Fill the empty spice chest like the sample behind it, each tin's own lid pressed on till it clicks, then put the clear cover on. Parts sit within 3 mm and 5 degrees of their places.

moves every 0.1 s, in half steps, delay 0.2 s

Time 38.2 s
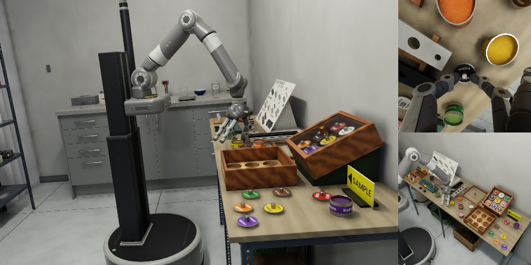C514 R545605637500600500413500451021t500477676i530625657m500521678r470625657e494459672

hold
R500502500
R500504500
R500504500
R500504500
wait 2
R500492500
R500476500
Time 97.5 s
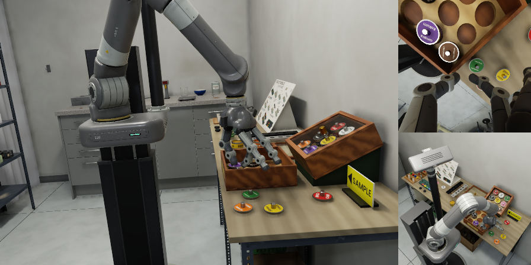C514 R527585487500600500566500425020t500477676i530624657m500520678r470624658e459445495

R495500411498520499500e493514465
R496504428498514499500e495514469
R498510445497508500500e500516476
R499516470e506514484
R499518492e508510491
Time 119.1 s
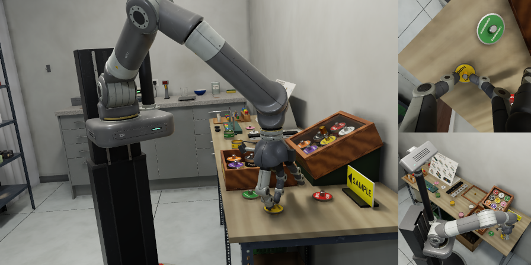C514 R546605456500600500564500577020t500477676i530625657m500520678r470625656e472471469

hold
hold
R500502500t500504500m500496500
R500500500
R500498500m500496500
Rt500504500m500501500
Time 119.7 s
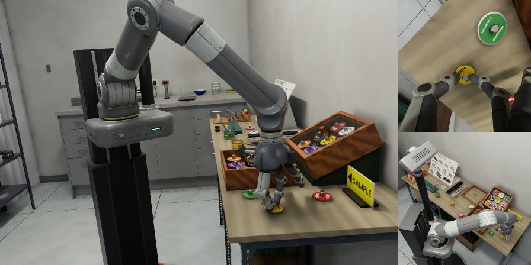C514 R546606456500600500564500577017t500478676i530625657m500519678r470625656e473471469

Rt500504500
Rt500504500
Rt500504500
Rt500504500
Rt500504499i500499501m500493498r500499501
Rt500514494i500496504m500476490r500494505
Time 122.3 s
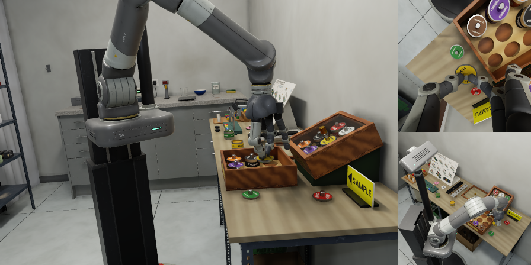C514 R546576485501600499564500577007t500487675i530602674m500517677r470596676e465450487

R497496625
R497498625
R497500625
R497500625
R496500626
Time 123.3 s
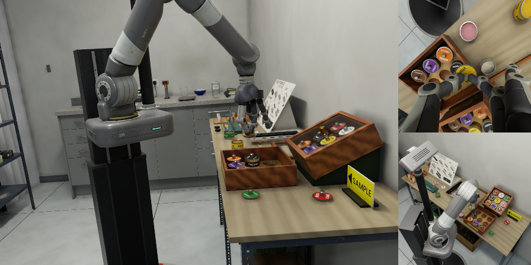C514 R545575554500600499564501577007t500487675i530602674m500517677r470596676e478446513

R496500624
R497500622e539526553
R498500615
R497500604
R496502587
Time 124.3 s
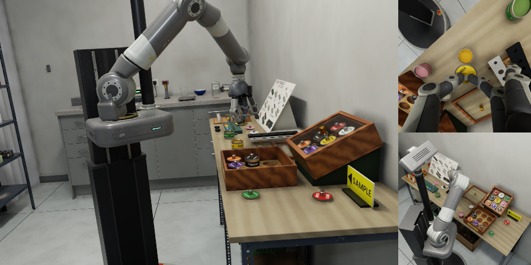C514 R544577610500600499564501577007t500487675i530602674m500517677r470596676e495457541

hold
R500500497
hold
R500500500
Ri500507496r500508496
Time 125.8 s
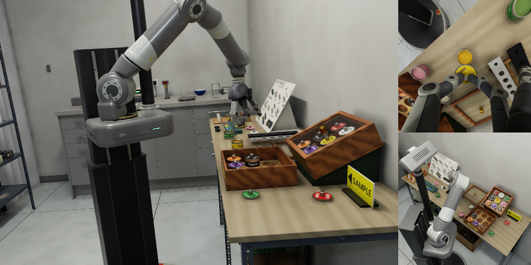C514 R544579610500600500564500577007t500487675i530620661m500517677r470625656e496458541

R489534506
R480546511
R474550517
R480550514
R489546506
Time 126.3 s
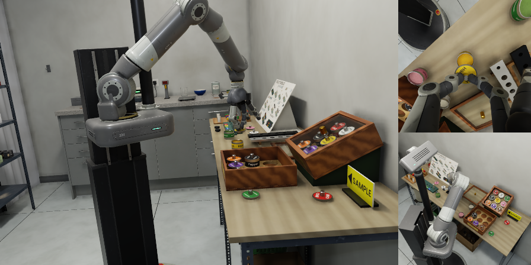C514 R542585612500600499564501577007t500487675i530624658m500517677r470626656e498460543

R496534502
R497522500
R498514499
R500512500
hold
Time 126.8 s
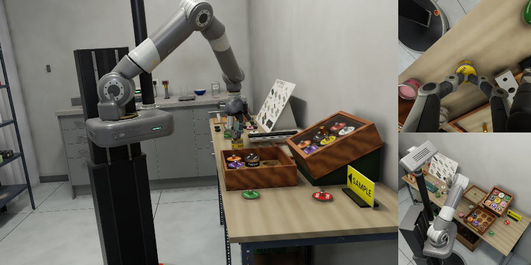C514 R539596614500600499564500577007t500487675i530624658m500517677r470626656e501465547

hold
R500514500i500502498
R500522500
R500526500
R500532500
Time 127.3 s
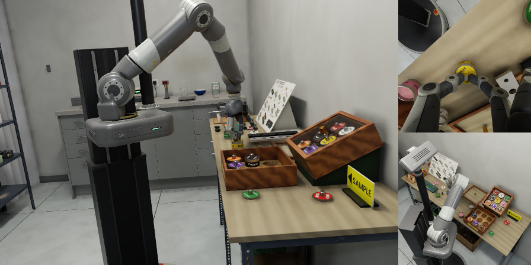C514 R539597614500600500564500577006t500487674i530624657m500517677r470626656e502466547

R500532500502500501500
hold
R500524500
R500514500
R500508500
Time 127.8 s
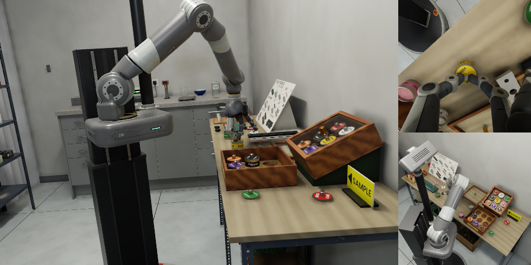C514 R539598614500600500564500577006t500487674i530626656m500517677r470626656e502466547

R500504500
R500502500
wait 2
R500500500
R500496500
R500476500
R498452496500498500500
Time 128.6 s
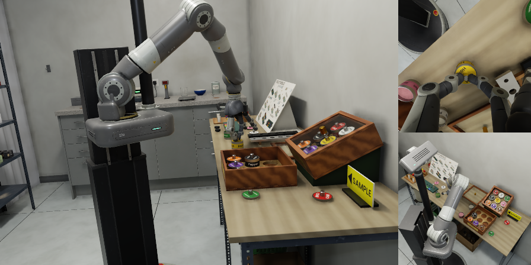C514 R539597614500600500564500577006t500487674i530626656m500517677r470626656e502466547

R500426482500492500500
R503412460500486500500e464454453
R506418429500482500500e459454435
R509436402500478500500
R509456386499474502500
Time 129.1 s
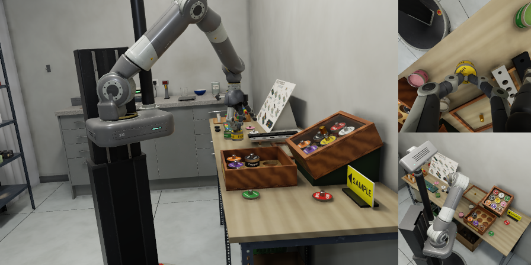C514 R539583610500600500560499580006t500487674i530626656m500517677r470626656e495457540

R509470380499472502500
R510484376499470502500
R509492373499470502500
R511498374499470502500
R511498374497470500500
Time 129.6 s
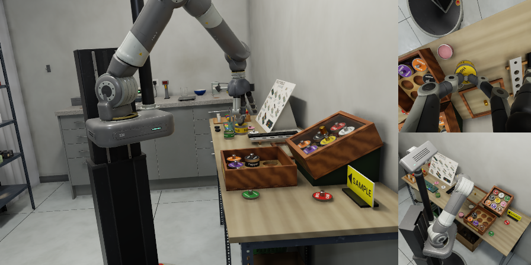C514 R541571579501600501538499593006t500487674i530626656m500517677r470626656e482448520

R508500377497472500500
R508500377499474502500e472502441
R509500386499478502500e475506444
R510502397500482500500
R507504416498486499500
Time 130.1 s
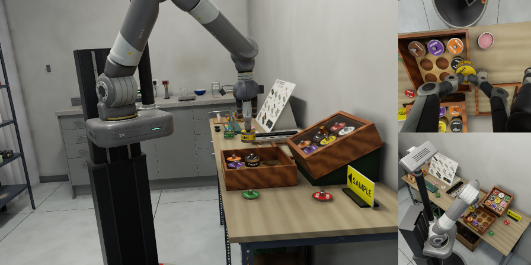C514 R544571545500600500511500599006t500487674i530626656m500517677r470626656e473446504

R504506435497492500500
R503514463497496500500
R502522486
R500516500500500500500
R499506502
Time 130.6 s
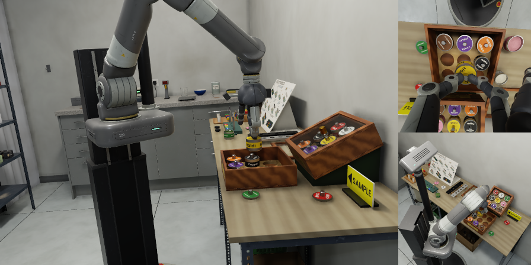C514 R545573524500600500499500600006t500487674i530626656m500517677r470626656e469448495

hold
hold
hold
R500516497
R500536497
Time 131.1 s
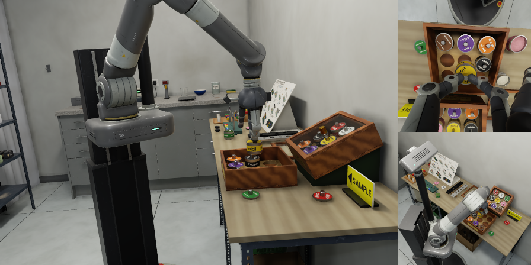C514 R545575524500600500499500600006t500487674i530626656m500517677r470626656e470449494

R500552497
R500560497
R498556499
R500546500
R500534500
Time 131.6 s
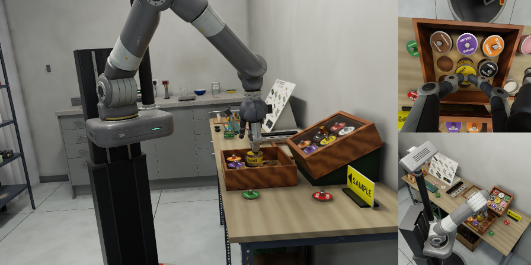C514 R545587523500600500499500600006t500487674i530626656m500517677r470626656e476454492

R499524502
R498518499
R500514500
R502508501
hold
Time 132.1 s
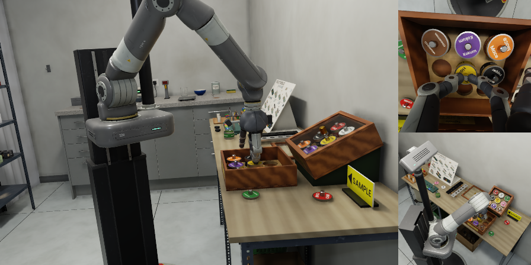C514 R545596523500600500499500600006t500487674i530626656m500517677r470626656e481458491

hold
R502502501t500514494m500478490
R502500501t500499500m500499500
Rt500499500m500501500
R500500500t500498500m500502500
R500496500t500497500m500503500
R500494500t500491500m500506500
Rt500490500i500499501m500506500r500499501
Rt500492501m500503501
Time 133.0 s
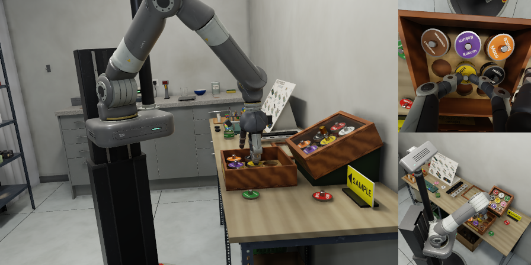C514 R545595523500600500499500600013t500484675i530626656m500520677r470626656e481458491

hold
hold
R500480500t500502500m500496500
R498460496500504500500t500503499i500499501m500494498r500499501
R493456475500524500500t500512496i500495504m500481493r500495504
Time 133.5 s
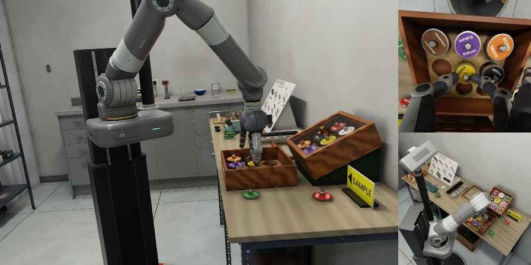C514 R545595523500600500499500600027t500474676i530625657m500525678r470625657e481458491

R487468454500546500500t500502500i500499501m500495499r500499501
R486480443500560500500t500509498i500496504m500487496r500496503
R486490443500568500500t500496502i500503498m500509504r500503498
R485496447500570500500
R485500450502570501500e484492497
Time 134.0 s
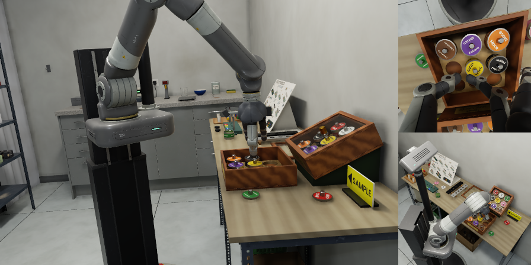C514 R543586515501600500529500596007t500481674i530623659m500512675r470622659e472451492

R488500450502570501500i500502498e487494497
R488500450499570502500e490492502
R487500451499570502500
R487500451500568500500
R486500446500568500500
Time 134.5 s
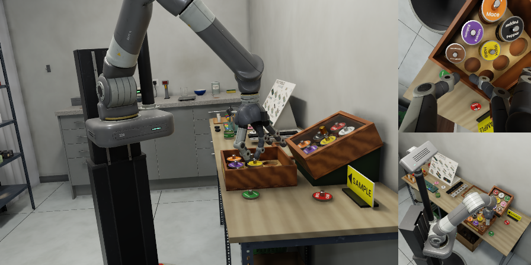C514 R539585501500600500583500556020t500478675i530623659m500520678r470625657e468448492

R483500443500568500500
R483502443500560500500
R486506446500548500500
R492516464500526500500
R496522486
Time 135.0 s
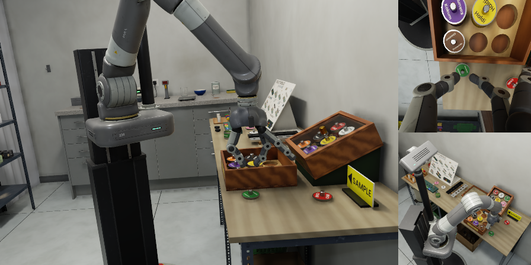C514 R535586486500600500600500495020t500477675i530623659m500520678r470625657e465447493

R498516499
hold
R499502502
hold
R500500500
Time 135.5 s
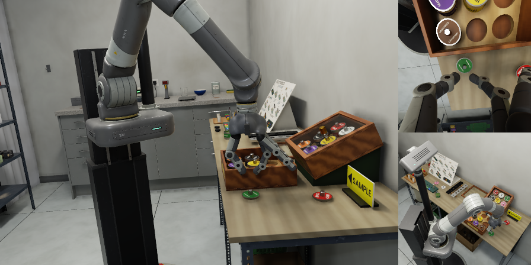C514 R534589481500600501599500483020t500477675i530623659m500521678r470625657e466449490

hold
R500502500
R500518500
R500536500
R500550500
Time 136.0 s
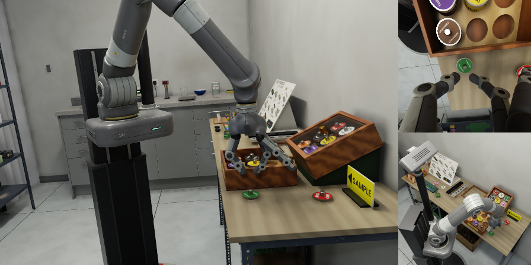C514 R534590481500600500599500483020t500477675i530623659m500521678r470625657e467449490

R499556502498500499500
R499548502
R499536502
R500524497
R500516500
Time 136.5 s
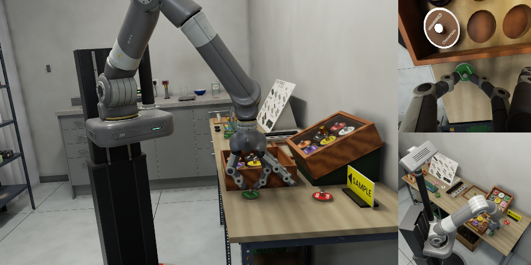C514 R534603482500600500599500483020t500477676i530623659m500521678r470625657e474455487

R500508500
hold
hold
R500502500t500504501i500502498m500495500
R499498502
Rt500504500m500495500
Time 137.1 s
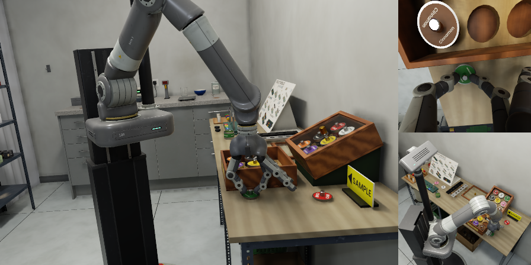C514 R534606481500600500599500483020t500477675i530623659m500521678r470625657e476457486

R500500500t500506500m500495500
Rt500506500m500499500
Rt500501499m500498499
Rt500510495i500501499m500481492r500497503
Rt500520490i500497502m500465482r500493506
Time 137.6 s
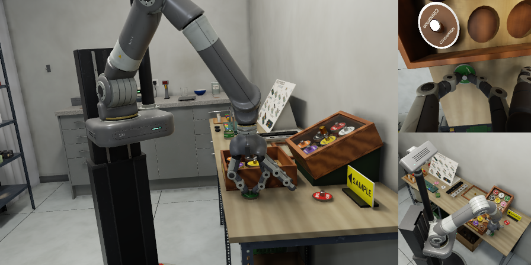C514 R534605482500600500599500483011t500482676i530622660m500516679r470625657e475457487

Rt500528485i500494505m500457473r500493506
Ri500493506m500458474r500492506
R500496500t500528485i500495504r500492506
R500482500i500495503r500492506
R499464502500502500500i500496503r500492505
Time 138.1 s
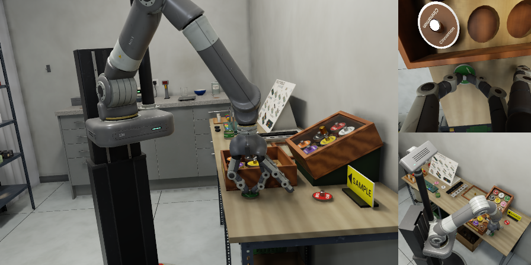C514 R534606481500600500599500483007t500484675i530614666m500514678r470617663e475457487

R498434506500506500500r500492505
R495408512500510500500i500501499r500493504
R485396529500514500500r500493504
R474400551502518501500
R463426576502520501500i500502498r500495502
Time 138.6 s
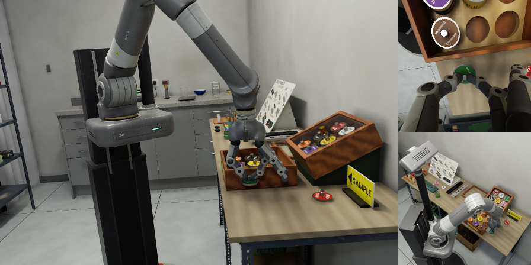C514 R533592483501600499598499479007t500484675i530608671m500514678r470605672e468449492

R454456598500520503500
R455480612500522503500m500458474r500497501
R459494618502524501500r500496502
R466502621502526501500
R472502624502526501500
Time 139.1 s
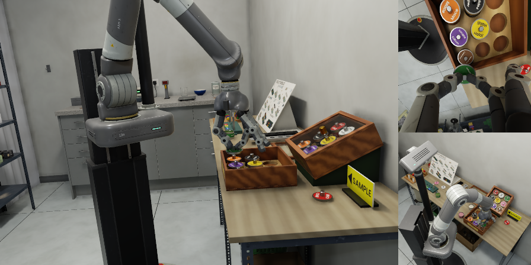C514 R524574505500600499592499461007t500484675i530602674m500514678r470598675e454435512

R481500626503526500500
R486500626503526500500
R489500626502528501500
R493502624502530501500
R497502625503528500500e531510519
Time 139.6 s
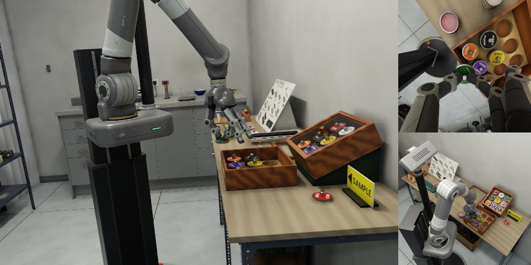C514 R517575539500600499580499439006t500484675i530602674m500514678r470594677e452432525

R497500625503528500500
R497500625503530500500
R499500626503530500500
R499500626501528498500
R499500623501528498500
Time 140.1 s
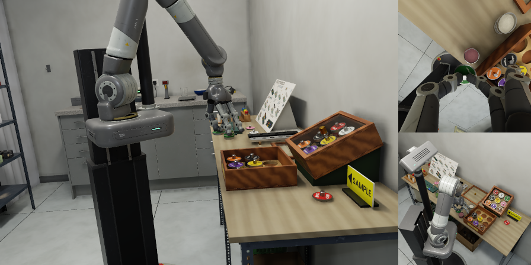C514 R516575573500600499560499420006t500484675i530602674m500514678r470594677e461435533

R499500626503528500500
R500500625502528501500
R503500625500526500500
R506500624501526498500
R509500624501524498500
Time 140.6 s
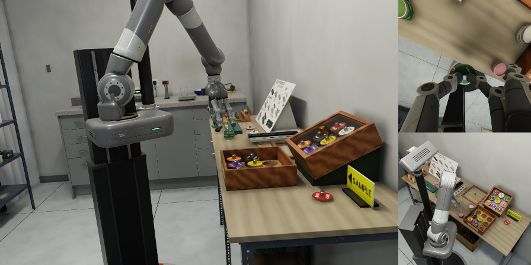C514 R516575608499600499536499407006t500484675i530602674m500514678r470594677e473441548

R513500622501522498500
R519500622501522498500
R524500622503520500500e529558573
R528500611504518498500e526560568
R528502599503514497500
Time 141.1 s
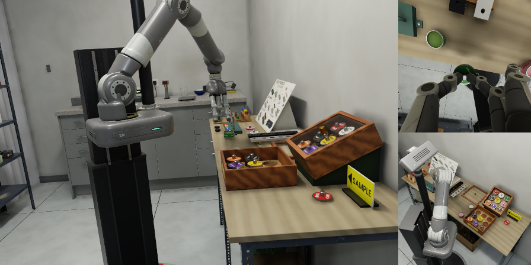C514 R520575643499600499513499401006t500484675i530602674m500514678r470594677e482454569

R521502582501510498500
R517506565501508498500
R511514536
R505520512
R503514500
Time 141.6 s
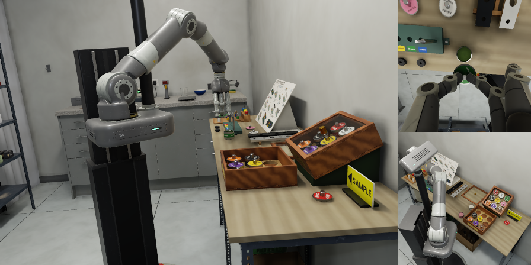C514 R526576668499600499501499400006t500484675i530602674m500514678r470594677e486470586

R501506498
hold
R498500499
hold
hold
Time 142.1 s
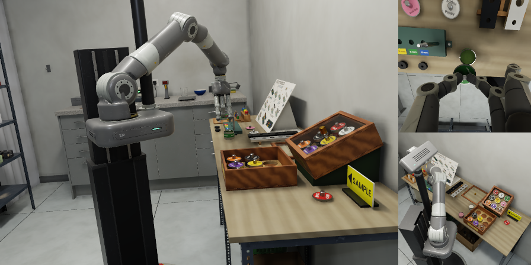C514 R527579670500600500500500400006t500484675i530602674m500514678r470594677e487472588

Rt500527486i500507496r500508496
Rr500517490
Ri500507496r500517490
Ri500507495r500517489
Ri500507495r500515489
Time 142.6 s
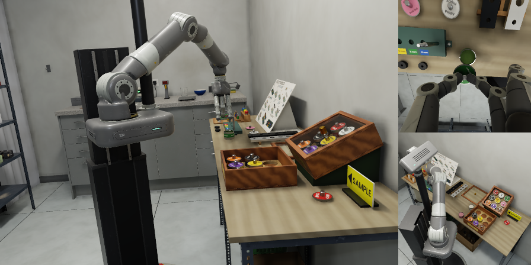C514 R527579670500600500500500400007t500484675i530606672m500514678r470605671e487472588

Ri500509493r500512490
Ri500511491r500509493
Ri500511491
hold
hold
